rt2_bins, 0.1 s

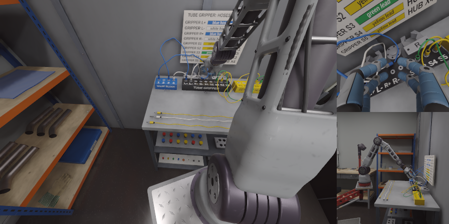R 866 -290 149, 64 -31 -70, -66 -70 -29, 22, tips 18 -20 146, 18 18 145, -18 19 145, -18 -19 145. Camera 287 166 500, 64 -20 -74, -30 -95 0

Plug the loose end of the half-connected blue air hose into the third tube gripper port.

0 133 126 127 141 139 113 198 128 128 128 128 128 128 128 128 128 128 128 128
